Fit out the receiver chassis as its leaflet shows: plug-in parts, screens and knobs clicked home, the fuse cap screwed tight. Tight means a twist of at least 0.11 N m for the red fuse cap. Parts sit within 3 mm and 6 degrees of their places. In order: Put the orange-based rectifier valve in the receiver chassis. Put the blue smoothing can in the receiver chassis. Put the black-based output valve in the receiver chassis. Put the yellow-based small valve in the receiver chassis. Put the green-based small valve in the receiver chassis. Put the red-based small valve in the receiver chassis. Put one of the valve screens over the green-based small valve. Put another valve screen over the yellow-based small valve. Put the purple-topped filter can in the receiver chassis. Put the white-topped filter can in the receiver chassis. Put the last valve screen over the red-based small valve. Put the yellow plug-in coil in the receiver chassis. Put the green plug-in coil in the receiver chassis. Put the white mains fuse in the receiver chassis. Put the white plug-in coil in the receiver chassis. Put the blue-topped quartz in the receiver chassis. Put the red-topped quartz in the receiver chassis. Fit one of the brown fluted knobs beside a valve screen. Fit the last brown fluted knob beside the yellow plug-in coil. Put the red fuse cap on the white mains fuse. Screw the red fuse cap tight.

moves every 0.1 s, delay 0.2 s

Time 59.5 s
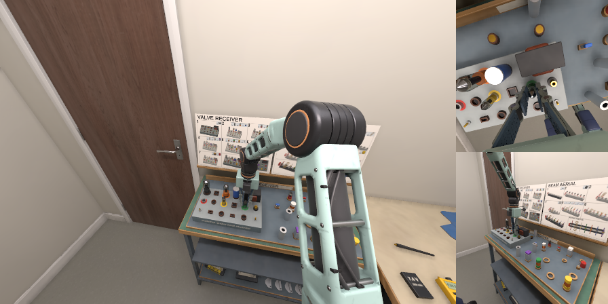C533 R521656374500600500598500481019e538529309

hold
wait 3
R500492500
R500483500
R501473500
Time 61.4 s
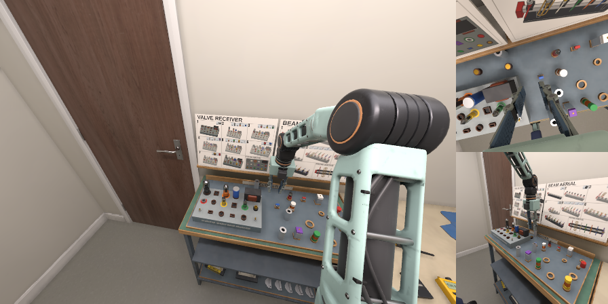C533 R560641382502599513598500482036e552524300

R545516519506500499500
R532520521504501499500
R519520522502501499500
R508518517
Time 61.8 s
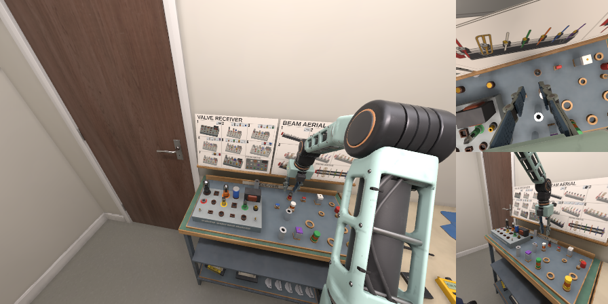C533 R583648389503597522598501482036e564531305

R502512509501500499500
R500505504
R499502501
hold
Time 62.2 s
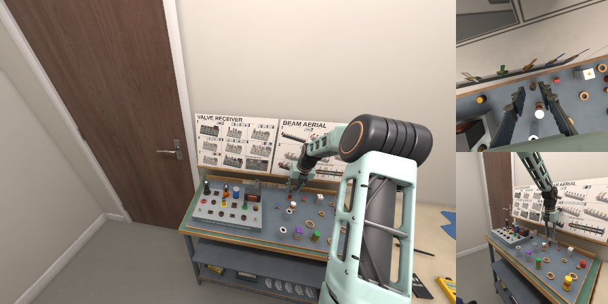C533 R587654396504597523598500481036e566536310

hold
R500508500
R500517499
R500524499
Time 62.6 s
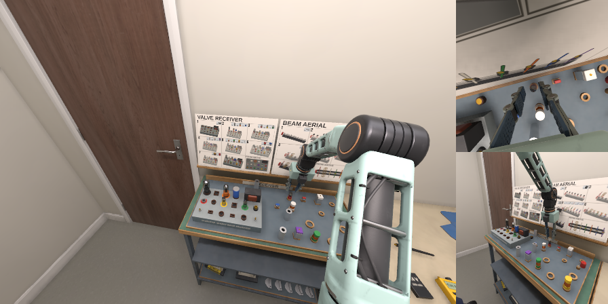C533 R587655396504597524598500481036e566537311

R500524500500500500491
R500519500
R501513500
R501505500
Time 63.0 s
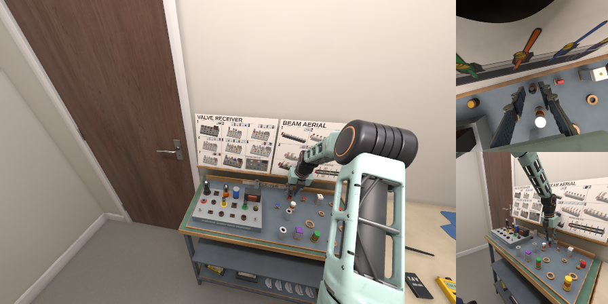C533 R587665395504597523598500481036e567541314

hold
hold
R500500500500500500478
hold
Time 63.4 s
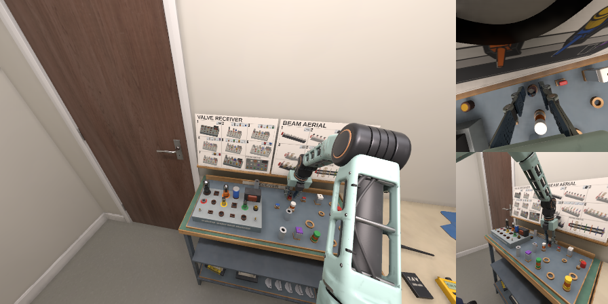C533 R587667396504597524598500481034e567542315

hold
hold
hold
hold
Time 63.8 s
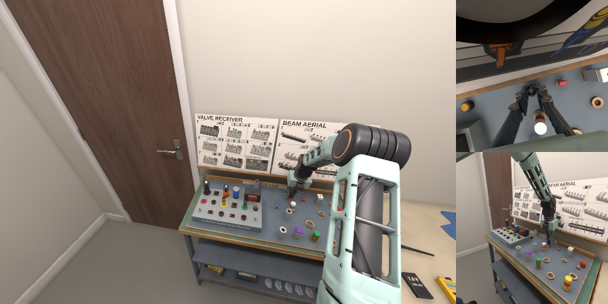C533 R587667396504597524598500481019e567542315

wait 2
R500494499
R499486498
R499473495
R498465491
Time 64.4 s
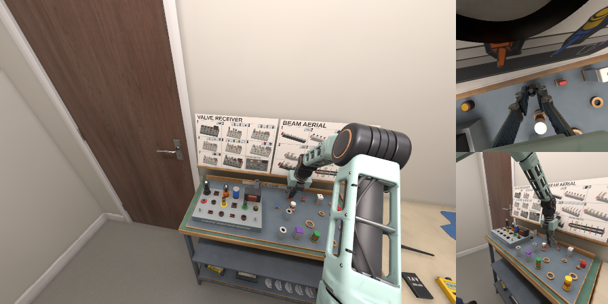C533 R587665395504597524598500481019e567540313

R493461488
R487463488
R476468489
R465472491
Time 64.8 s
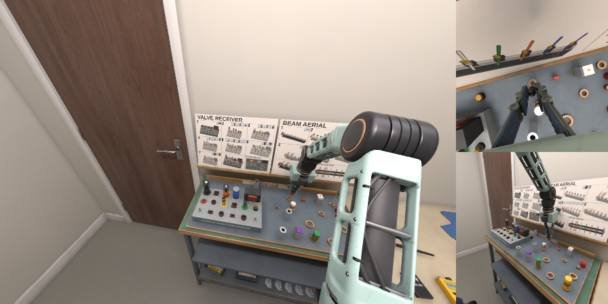C533 R585650391505597524598500481019e563530305

R456479492e479484486
R452485494
R448489495
R445493496
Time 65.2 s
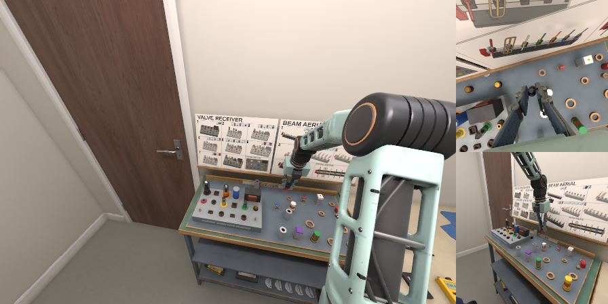C533 R569639387505597524598500481019e554522298

R445496497
R445498498
R445499498
R446499498
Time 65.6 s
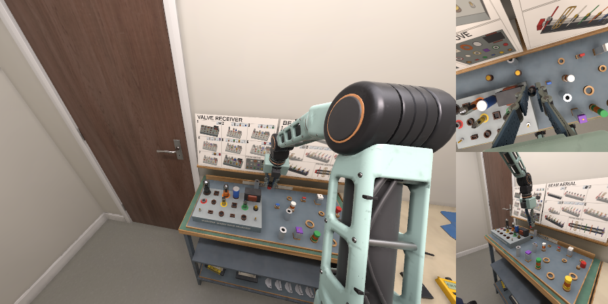C533 R549636386505597524598500481019e546520297

R446499499
R444500499
R444500498
R446499498
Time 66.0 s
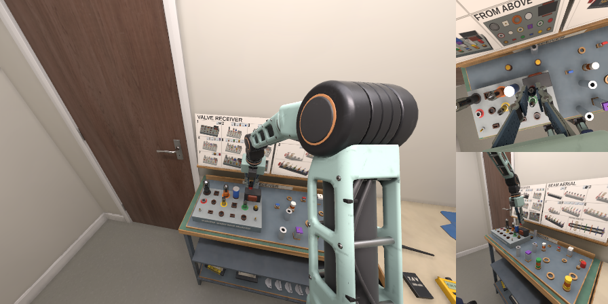C533 R522636385504597524598500481019e533521297

R446500498
R446501499
R445503499
R446507498
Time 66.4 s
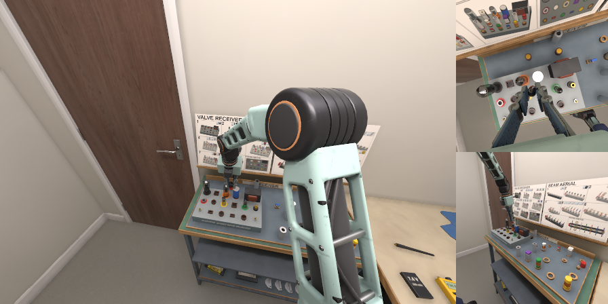C533 R498636384505597523598500481019e523523299

R450513498
R455518498
R467525499
R480529500
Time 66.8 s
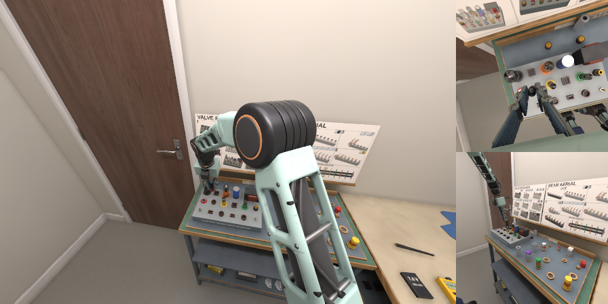C533 R476640384505597523598500481019e511530304

R491524500
R497515500
R500507500
hold
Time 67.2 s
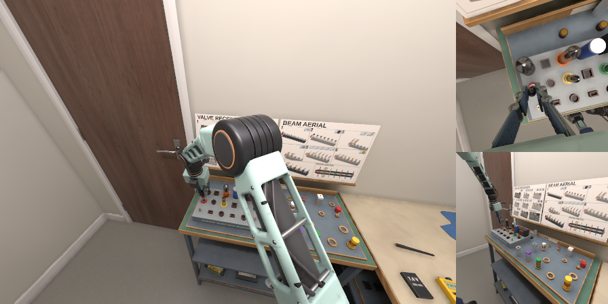C533 R468650383504597523598500481019e506534306

R501500500
Re503500501
hold
hold
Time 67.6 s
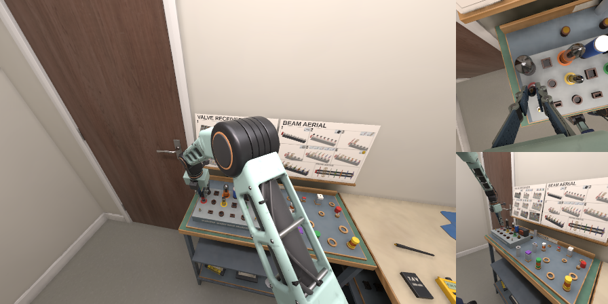C533 R468652383504597524598500481019e506535307

R500502500
R501505499
R501508499
R500508500
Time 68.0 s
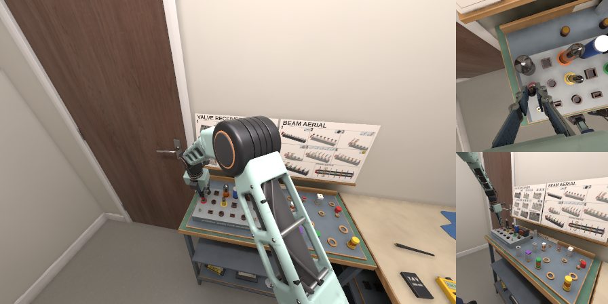C533 R468652383504597524598501481019e507535308

R500508500
R500510500
R500512500
R500514500500500499500
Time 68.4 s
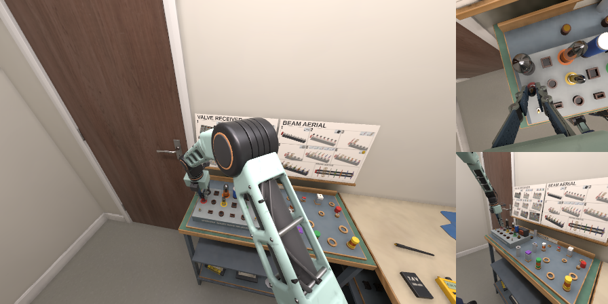C533 R468654384504597524598501481019e506536309

hold
hold
R500505500
R500500500
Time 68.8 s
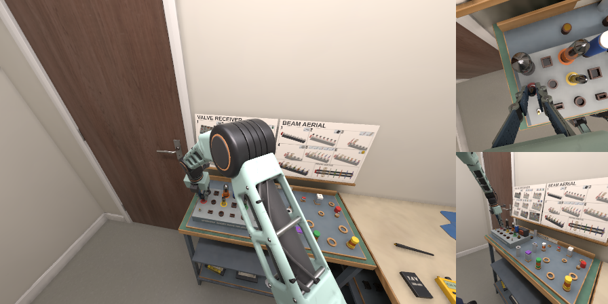C533 R468656384504597525598500481019e505537309

R500499500
hold
hold
R500499500500500500510
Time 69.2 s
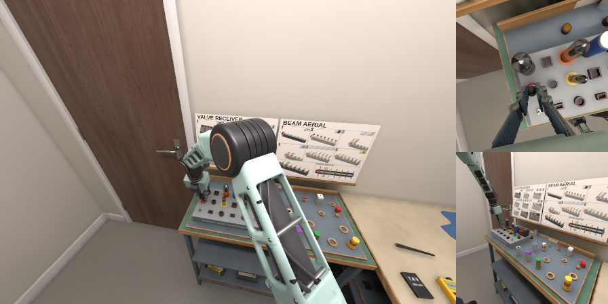C533 R468655383505597524598500481019e505537308

R500500500500500500509
hold
hold
hold
hold
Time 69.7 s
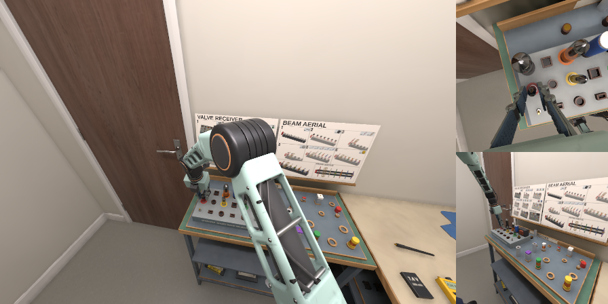C533 R468655383505597524598500481028e505537308

hold
R500492500
R500482500
R502471499
R505466498
R514469494
